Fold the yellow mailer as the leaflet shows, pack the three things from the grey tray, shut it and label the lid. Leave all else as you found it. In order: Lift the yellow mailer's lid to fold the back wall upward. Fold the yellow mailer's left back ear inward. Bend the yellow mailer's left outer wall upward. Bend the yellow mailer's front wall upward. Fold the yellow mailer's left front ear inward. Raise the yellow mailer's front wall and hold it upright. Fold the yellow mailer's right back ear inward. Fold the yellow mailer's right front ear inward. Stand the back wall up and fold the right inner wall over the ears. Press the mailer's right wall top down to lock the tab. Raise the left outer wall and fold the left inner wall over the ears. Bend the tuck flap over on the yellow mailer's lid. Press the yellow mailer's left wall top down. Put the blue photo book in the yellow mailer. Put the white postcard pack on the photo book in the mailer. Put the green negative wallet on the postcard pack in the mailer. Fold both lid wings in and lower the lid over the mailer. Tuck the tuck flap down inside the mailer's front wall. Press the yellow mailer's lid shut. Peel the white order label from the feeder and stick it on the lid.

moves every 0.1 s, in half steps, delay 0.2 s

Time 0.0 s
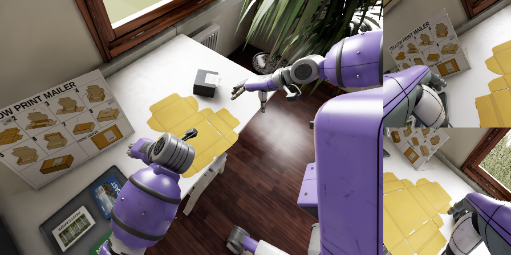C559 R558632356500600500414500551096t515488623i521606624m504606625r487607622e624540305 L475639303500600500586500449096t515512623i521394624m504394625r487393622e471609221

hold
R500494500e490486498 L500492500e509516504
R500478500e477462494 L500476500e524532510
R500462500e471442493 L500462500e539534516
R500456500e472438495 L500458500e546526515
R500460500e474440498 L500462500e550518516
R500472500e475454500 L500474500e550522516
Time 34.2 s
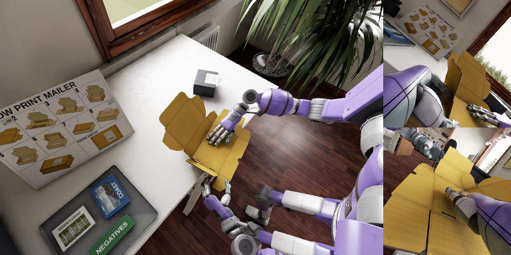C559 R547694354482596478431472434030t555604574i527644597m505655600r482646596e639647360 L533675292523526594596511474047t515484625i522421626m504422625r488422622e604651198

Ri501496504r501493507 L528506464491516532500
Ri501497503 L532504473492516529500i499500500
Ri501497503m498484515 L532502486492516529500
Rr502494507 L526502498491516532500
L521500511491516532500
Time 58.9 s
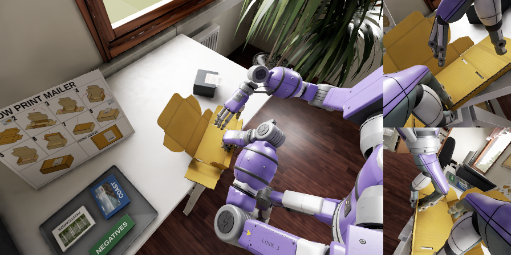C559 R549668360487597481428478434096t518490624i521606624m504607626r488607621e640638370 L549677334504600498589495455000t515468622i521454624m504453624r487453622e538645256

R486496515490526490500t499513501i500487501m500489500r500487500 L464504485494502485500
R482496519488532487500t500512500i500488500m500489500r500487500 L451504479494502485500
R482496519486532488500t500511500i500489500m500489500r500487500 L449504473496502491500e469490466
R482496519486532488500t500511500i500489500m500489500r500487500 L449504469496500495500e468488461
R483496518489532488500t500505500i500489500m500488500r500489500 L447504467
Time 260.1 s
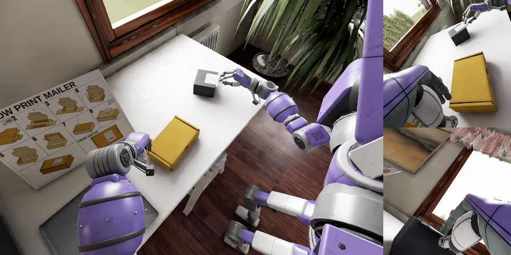C559 R545664419420550533454413518003t515535625i521553626m504553626r488550622e624658335 L468644308500600498491498400031t515476624i521430625m504430625r488429621e486605216

Rr500498499
hold
Ri499492497
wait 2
Ri500492497e508498503
Re516494508
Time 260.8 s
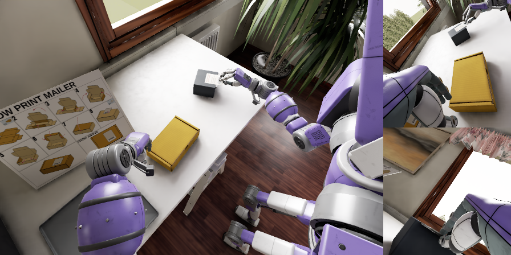C559 R545664419420549533454413518000t515537624i520551626m504552626r487550622e624658335 L468644308500600498491498400031t515476624i521430625m504430625r488429621e486605216

Re524490510
R502504501e528490512
R511498498498500499500e528492505
R525490496e531492496
R539478492t501509497r501497499
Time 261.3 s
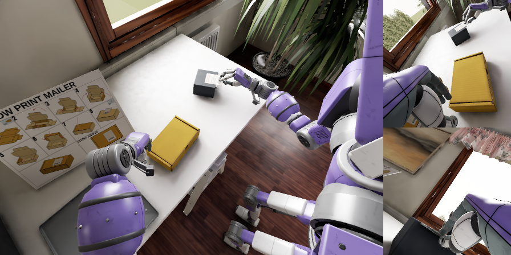C559 R545664419420550533454413518000t515538624i521551626m504552626r487550622e630656337 L468644308500600498491498400031t515476624i521430625m504430625r488429621e486605216

R548464489
R543444487
R529432483501502498500
R503436461499504496500e568468494
R475452438497508490500e572460499
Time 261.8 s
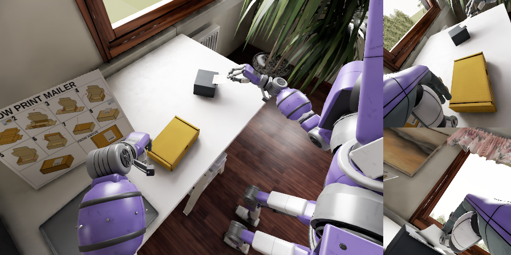C559 R555653416420550533453414519000t515539624i521550625m504551625r488547621e642652335 L468644308500600498491498400031t515476624i521430625m504430625r488429621e486605216

R455472429498508489500e572446523
R444486430499508491500e571416569
R436494427499508491500e556384621
R432500421497510490500m500498499e510384643 Le498492499
R433500420498512489500e461428618
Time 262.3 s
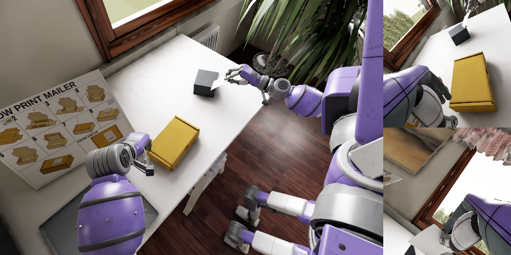C559 R543646398428558537447419524000t515539624i521550625m504551625r488547621e660633349 L468644308500600498491498400031t515476624i521430625m504430625r488429621e486605216

R434502420498512487500e433484576
R436504423498512487500e425544527
R431502417501510490500e415582490
R430502414505510498500
R432502415509510503500
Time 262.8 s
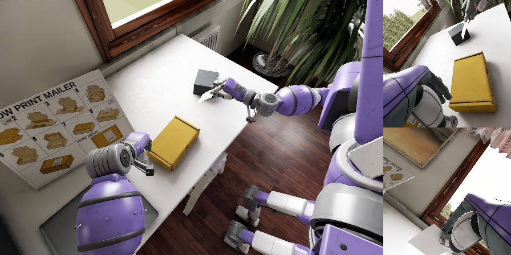C559 R526646377438565544443424531000t515539624i521550625m504551625r488547621e644633364 L468644308500600498491498400031t515476624i521430625m504430625r488429621e485604215

R432504415510510508500
R431502417510508508500
R431502417510508508500
R433502418512510508500
R433504418512510508500
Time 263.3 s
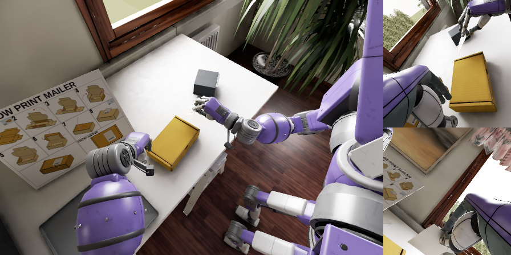C559 R507646356439557555450419529000t515539624i521550625m504551625r488547621e620655345 L468644308500600498491498400031t515476624i521430625m504430625r488429621e485604215

R432504415510510508500
R448502437508506507500
R476500471
hold
hold
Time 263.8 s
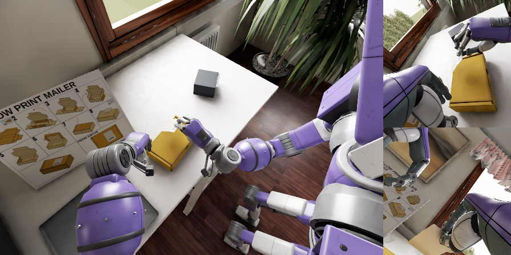C559 R493646339441548564457413525000t515539624i521550625m504551625r488547621e603661328 L468644308500600498491498400031t515476624i521430625m504430625r488429621e485604215

hold
hold
R500526494 L507520522500512506500
R500548487 L514538545502524511500
R501550492 L516546556504528512500
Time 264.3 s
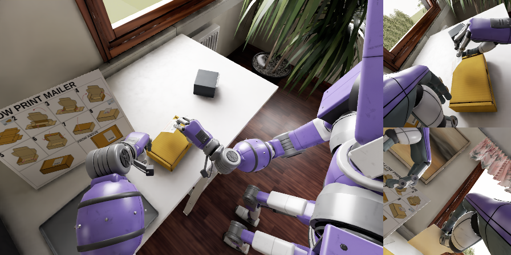C559 R494648338440549564457414525000t515539624i521550625m504551625r488547621e603661328 L469645310499600499488498401031t515476624i521430625m504430625r488429621e485605217

R501538498500502500500 L515544554504528512500
R506530496 L516546552502530511500
R509526493 L517544555502528511500
R511526493t502508497i499493497m500498500 L528534558501516509500
R511526493 L540528561
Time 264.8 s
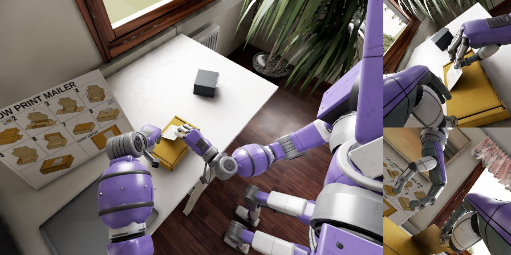C559 R495659336441549564457414526000t515539624i521550625m504551625r488547621e605661326 L472657324488599503462498407031t515476624i521430625m504430625r488429621e486611231

R510526495 L542528557502500501500
R508524494 L536532550
R505514498 L519532530
L509530511e505508510
R501502498 L500518500
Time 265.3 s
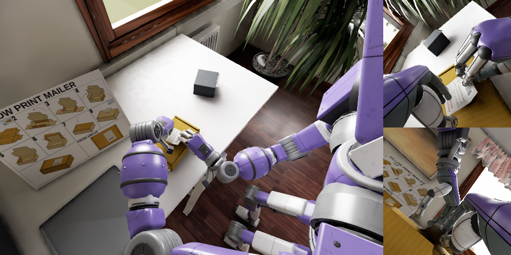C559 R497665335441549564457414526000t515539623i521550625m504551626r488547621e607661326 L481666338487599504460498408031t515476624i521430625m504430625r488429621e489616243

Li500498501
Lt500500501i500497502
Li500496502
Rt501507498i500495498m500499499 L498514495i501495502
Rt500502500i500498500m500499500 Li501494502
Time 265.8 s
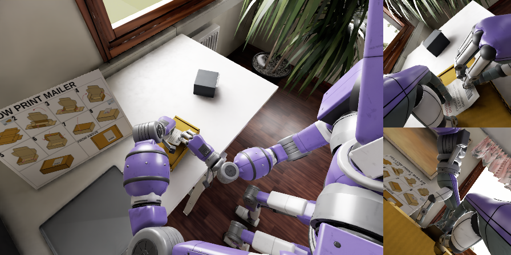C559 R497665335441549564457414526000t516539624i521550625m504551626r488547621e607661326 L482666338487599505460500408030t515476624i521433625m504430625r488429621e489616243

Rt500499500i500501500m500501500r500501500
Rt500499500m500501500r500502500 Li500493502
Rt500498500i500502500m500502500r500503500
Rt500497500i500503500m500503500r500503500 Li500492502
Rt500494500i500507500m500508500r500507500
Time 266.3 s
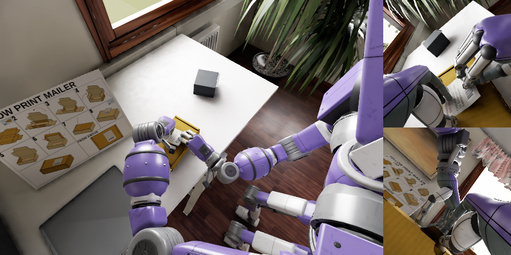C559 R497665335441549564457414526000t515537624i521551625m504552626r488549621e607661326 L482666338487599506460500408030t515476625i521433625m504430625r488429621e489616242

Rt500486500i500516501m500512500r500513501 Li501491501
Rt500482499i500516500m500513499r500517501
Rt500481500m500511500 Li501490501
Rt500481500m500506500r500508500
Rt499480500 Li500490502
